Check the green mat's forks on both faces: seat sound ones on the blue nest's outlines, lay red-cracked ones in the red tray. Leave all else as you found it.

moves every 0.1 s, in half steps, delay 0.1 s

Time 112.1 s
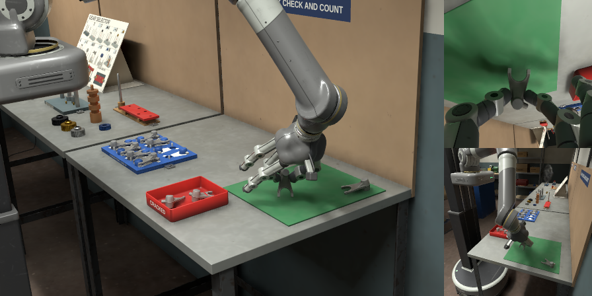C519 R530642602476579557404487477019t500477676i530595676m500519678r470595676e490512596

R499508504528478500500
R500508500527478497500
R503508499529478498500
R505512493526486504500
R505516487525496508500
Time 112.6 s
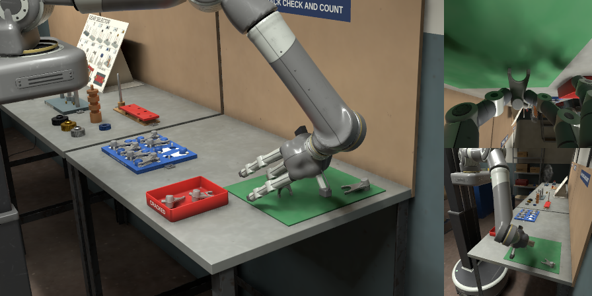C519 R530644603463562569411497455019t500478675i530595676m500519678r470595676e492527582

R507510481515502506500
R509508478
R507508481487500495500
R507506483473500487500
R505506487465500484500
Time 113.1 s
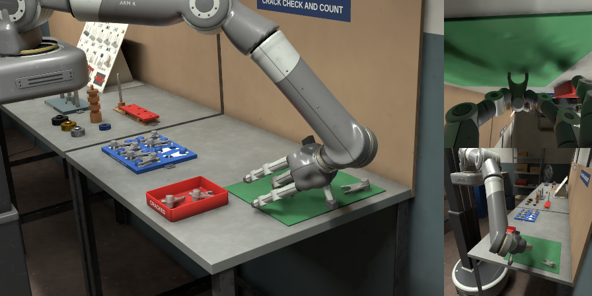C519 R532645598462560570411498454019t500478676i530595676m500520678r470595676e491537574

R504506491463500484500
R503506493463500484500
R502508494463500484500
R501510498463502484500
R500510500463502484500
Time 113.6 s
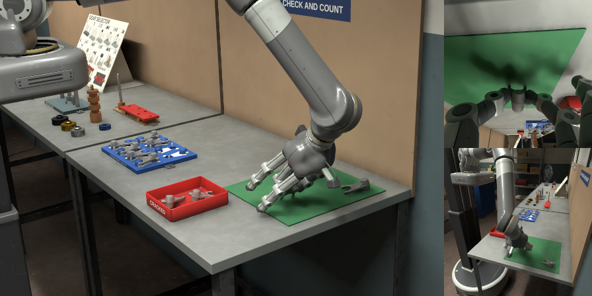C519 R534647595473584547411497455020t500477676i530595676m500520678r470595676e491519590

R499510502463500484500
R499508502463500484500
R497506501462500483500
R499506502462502481500
R499506502464502482500
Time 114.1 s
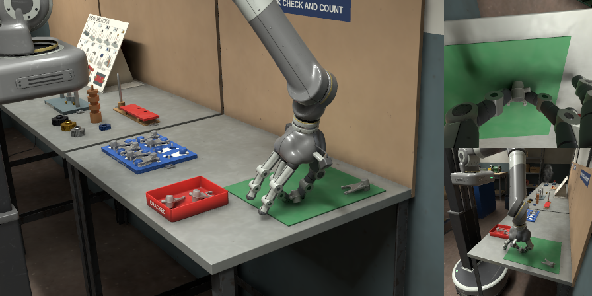C519 R534650594487598517410496456019t500477676i530595676m500520678r470595676e486509612

R499504502463500484500
R497502501463500484500
R497502503465502484500
R497500501476502489500
hold
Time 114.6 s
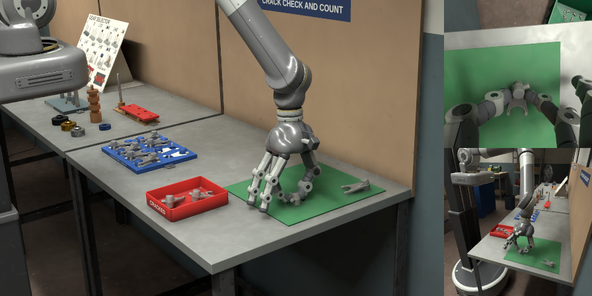C519 R534651595502599487410496457019t500478675i530595676m500520678r470595676e475510636

R501502496
hold
R501500496
R498484499498500499500
R494466504500496500500
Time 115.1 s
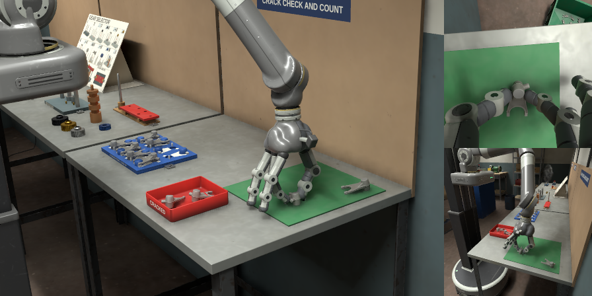C519 R534650595503599485410496457019t500478675i530595676m500520678r470595676e473511639

R478458524502484501500
R460462547502472501500
R448472563503468503500
R440480571503466503500
R440486573503464503500
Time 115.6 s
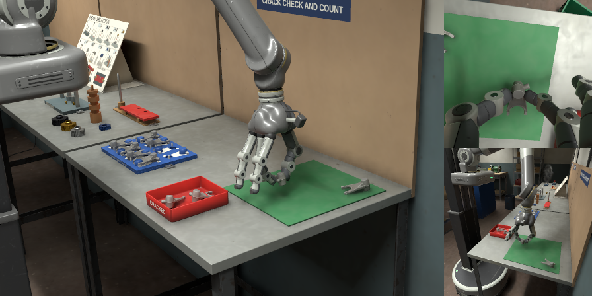C519 R524641606505599488421496439019t500478676i530595676m500520678r470595676e466497642

R438490577502466505500
R435494578502466505500
R436496576504466506500
R439496575504466506500
R439496575502466505500
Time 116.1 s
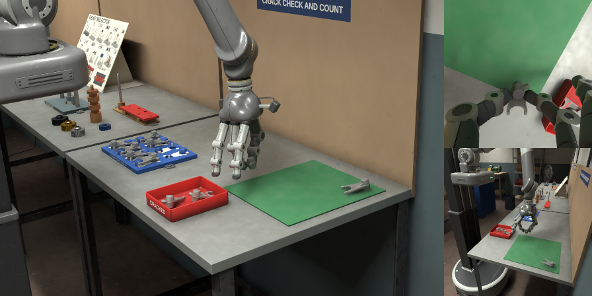C519 R507639627504600492446496416019t500478676i530595676m500520678r470595676e455487647

R438496577502466505500
R437498579502466505500
R438498577502466505500
R438498577502466505500
R438500577500466506500
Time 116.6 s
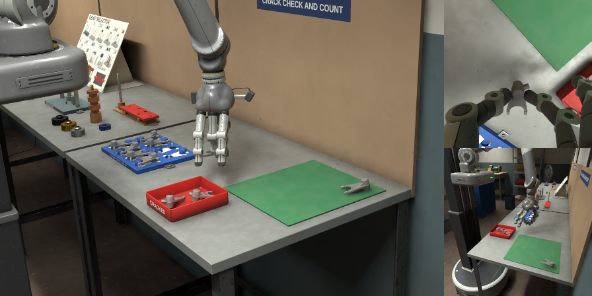C519 R489639649502600495478496403019t500478676i530595676m500520678r470595676e444482653

R438500577500466506500
R438500577502466505500
R438502577502466505500
R438504577500466506500
R438504577498466506500
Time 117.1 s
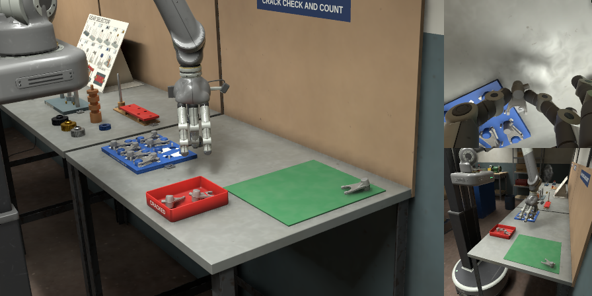C519 R472639671498600496511496401019t500478676i530595676m500520678r470595676e431482661

R438506577499464504500
R441510576500464504500
R446516567500466506500
R456524554498468506500
R474528535499476504500
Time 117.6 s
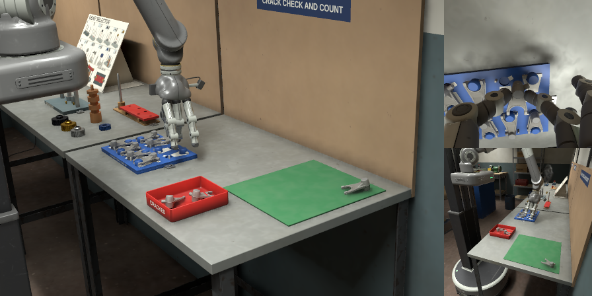C519 R455642691496600493544495410019t500478676i530595676m500520678r470595676e418487668

R487530516501486503500
R499518504502494501500
hold
R500498500
hold
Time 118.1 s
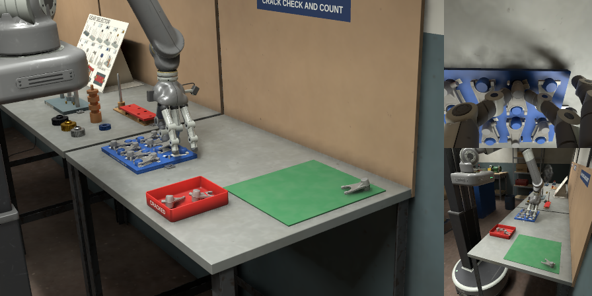C519 R453647694495600492553496415019t500478676i530595676m500520678r470595676e417492671

R501500498
R499502497499500504500
R497504497498498506500
R498506499499498504500
R500508500t500506498m500490496
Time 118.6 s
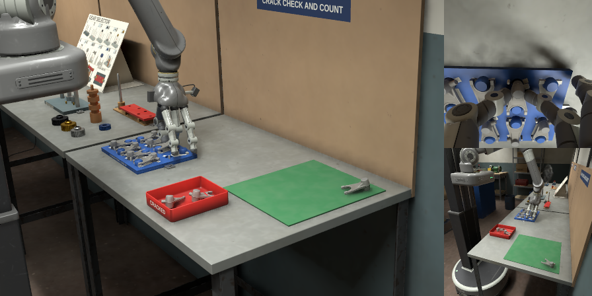C519 R452648694493599491554496416019t500478676i530595676m500520678r470595676e419493671

Rt500502499m500496499
R501506498t500499500m500501500
Rt500497500m500502500
R501502498t500496501m500502500
Rt500495501m500502500
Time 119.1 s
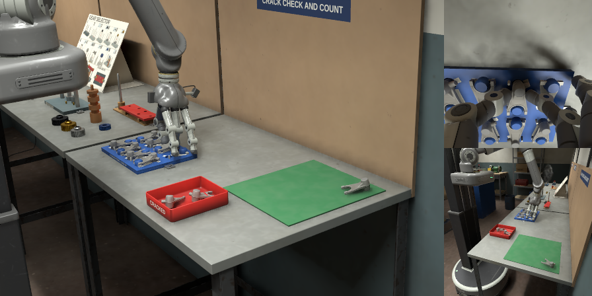C519 R452649694492599491554497416022t500477675i530595676m500522678r470595676e419494671

Rm500502500
Rt500495501
Rt500495501
R498500499t500495501
R498484499t500495501
R498464499t500495501m500501500
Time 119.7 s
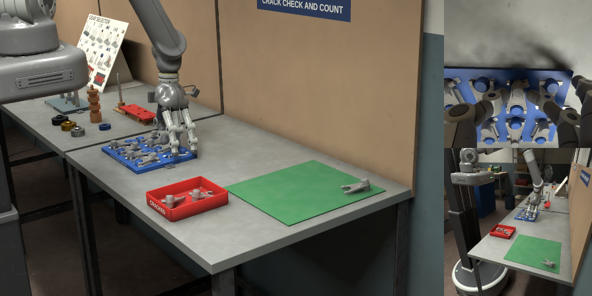C519 R452649694492599491554496416028t500473675i530595676m500524679r470595676e419494671

R498458489498496499500t500499500i500513493m500502499r500514493
R499464474498488499500t500501500i500517491r500520489
R508474456500476500500i500520487m500501500r500519488
R522482442500468500500i500516489r500515489
R533490438501466498500i500513490r500511491
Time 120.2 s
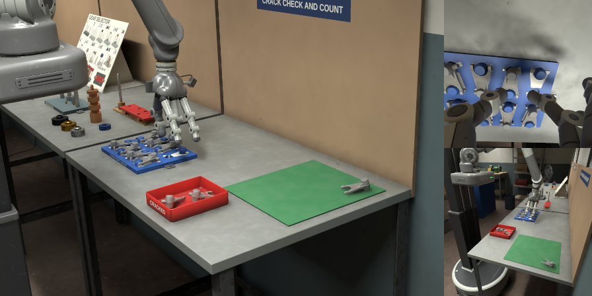C519 R453640688494599490562496422032t500471676i530611668m500526678r470612667e418484667

R541492439503464499500r500508494
R545494438500464500500i500503497
R551496440501466498500i500502498r500502498
R552498443501464498500
R553496446501464498500i500504496
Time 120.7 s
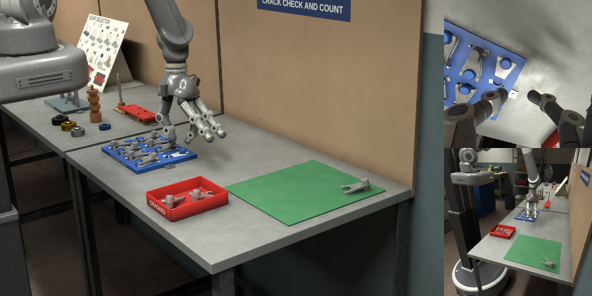C519 R464638671499600490585496447032t500471676i530622660m500526678r470624658e430478659

R554498448503466499500
R554498448502466501500
R557498447500464500500i500504496
R560498450503464499500i500503497
R560498450503466499500
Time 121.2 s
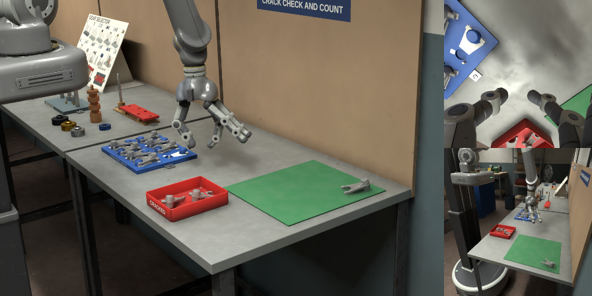C519 R480637657503600492598496480032t500471676i530622660m500526678r470624657e445476648

R562500451502466501500
R561500453502466501500
R560500455503464499500
R562498455503464499500i500503497
R564498456502466501500
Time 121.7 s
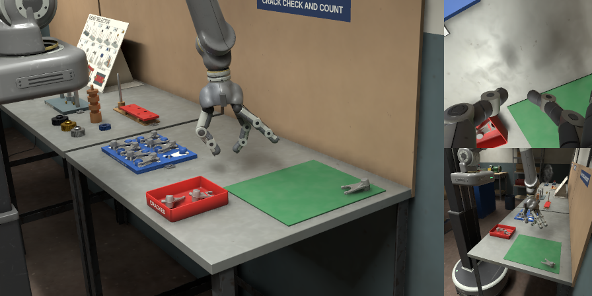C519 R497637643505600496599496515032t500471676i530621660m500526678r470624657e460476632

R563500458502466501500
R563502458502466501500i500503497
R565500459502466501500
R567500460502464501500
R566500461502464501500i500503497
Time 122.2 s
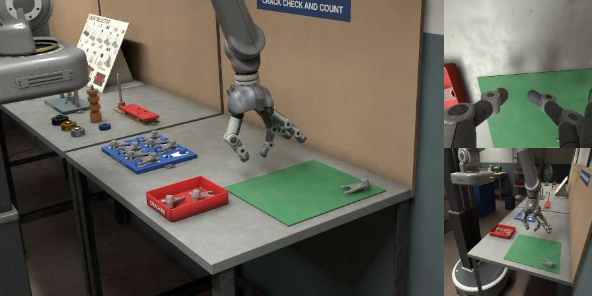C519 R515637632505600499588496547032t500471676i530619662m500526678r470624657e472479615

R566502461502466501500
R568500464502466501500i500503497
R568500464502464501500i500507494
R569502465502464501500
R571502467502466501500i500508493
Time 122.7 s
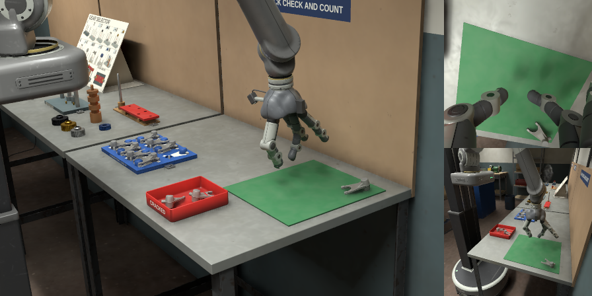C519 R534637621503600502566496575032t500471676i530618663m500526678r470624657e481486597

R570502469502466501500i500503497
R571502472502464501500
R573504472502464501500
R572504474502464501500
R573504479500464500500
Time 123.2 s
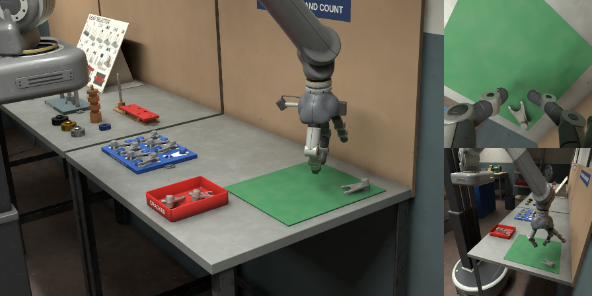C519 R554638613500600504537496593032t500471676i530624657m500526678r470624657e487500585

R573506483500464500500
R567508487500466500500
R559510493500466500500
R541512499500468500500
R525514503500474500500
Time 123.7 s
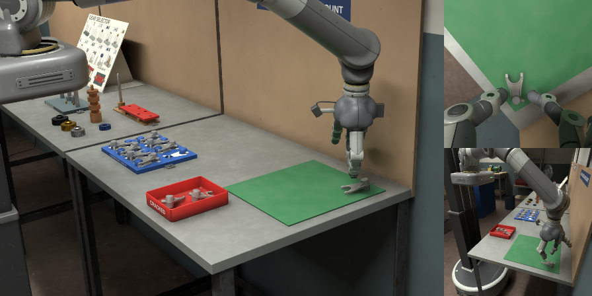C519 R573640608497600504503496600032t500471676i530625657m500526678r470624657e492521585

R514508503500484500500
R504502500
hold
hold
R503518499498502499500
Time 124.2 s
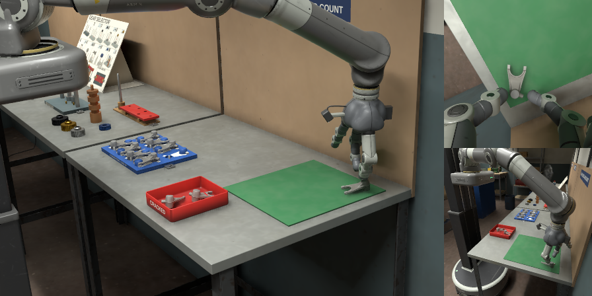C519 R576641608496600504490496599032t500471676i530625657m500526678r470624657e492529587

R504536500
R504542501500502500500
R502534501
R499524502
R500516500t500504500m500495500
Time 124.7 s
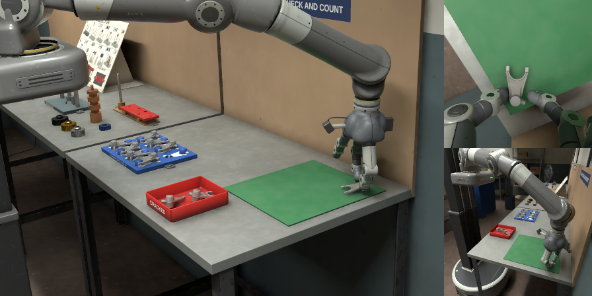C519 R577649609496600503492496600032t500471676i530625657m500526678r470624657e492538589

R501508496t500512500m500488500
R500506494
Rt500502500m500497499
Rt500503498i500496503m500493496r500496503
Rt500506497i500493506m500487494r500493506
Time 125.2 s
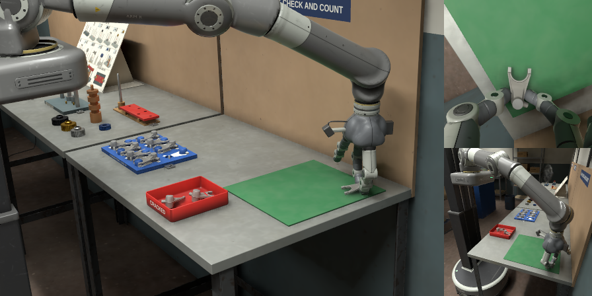C519 R577651607496600503492497600020t500477677i530625657m500520679r470624657e492539589

Rt500508497i500492506m500487495r500492506
R499504502503498499500t500509497i500492506r500492506
R500502500503496493500i500492506r500492506
R497498501506494485500i500492505r500492505
R496492500508492479500i500492505r500492505
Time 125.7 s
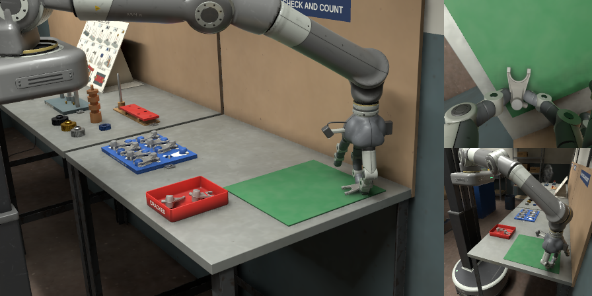C519 R577651607499600503491497600018t500477675i530614665m500518678r470614665e492536588

R496486500508492473500t500507498i500492505m500489496r500492505e497420447
R494480498510490469500t500508498i500492505m500488496r500493504
R492478499510488468500i500492505r500493504
R492480499509488467500i500491504r500493504
R491482501509488467500i500493503r500494503
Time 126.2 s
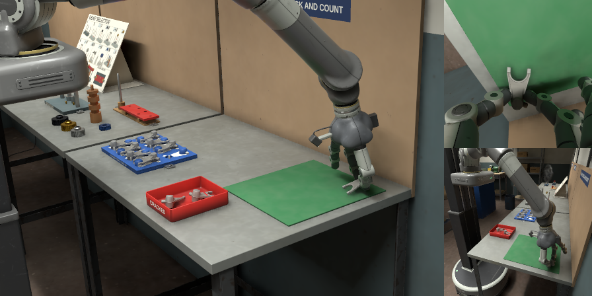C519 R576647607524596511481493598018t500477676i530602673m500519678r470602672e490514575

R490482503510488468500r500494503
R488484504510490468500
R485488505509488467500
R484490509509488467500
R484496507509488465500
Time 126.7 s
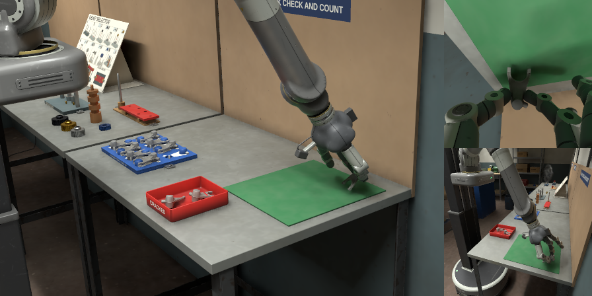C519 R573643609550583523468493594018t500477676i530595676m500519678r470595676e488502576

R486502503509488465500
R491506501509490465500
R494510500509490465500
R493514497510492469500
R490514494510496474500
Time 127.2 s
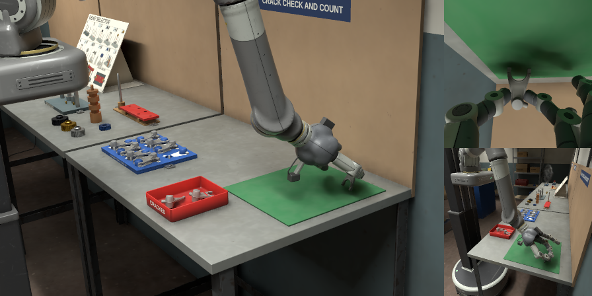C519 R570643610571561536457497590018t500477676i530595676m500519678r470594676e489508578

R484508492
R475506488499500504500
R475506488490500520500
R480506490486500531500e492448527
R485506494484500537500e491450529
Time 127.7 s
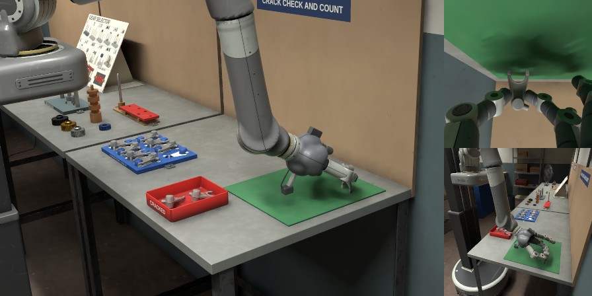C519 R565644608574556538455498589019t500478676i530595676m500519678r470594676e490511574

R487508495484500537500
R491510496484500537500
R492512499483500538500
R496512500484500537500
R500512500483502532500
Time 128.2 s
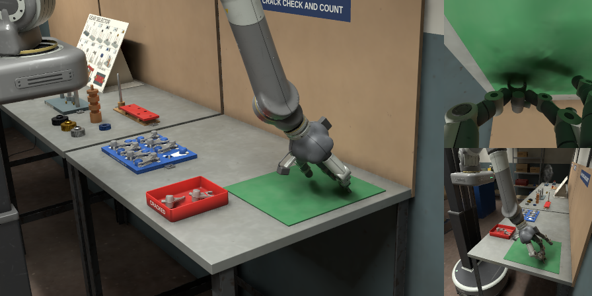C519 R561646606551581529455497589020t500477676i530595676m500520678r470594676e487500578

R503512499484502530500e500532429
R504510500485500533500e503546437
R503506499484500535500e507548466
R502506501484500535500
R501506503484500535500
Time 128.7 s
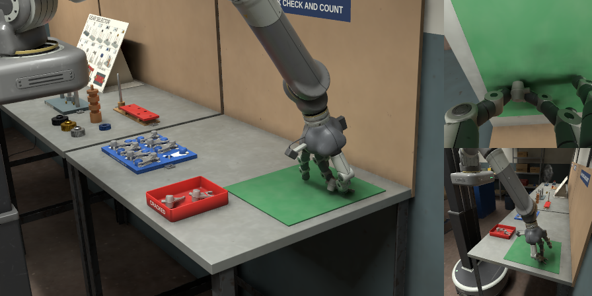C519 R561649605524596515457497590020t500477676i530595676m500520678r470594676e487508564

R503506503484500535500
R503506503484500535500
R504504501483500534500
R504504501485500528500
R501502503492502516500
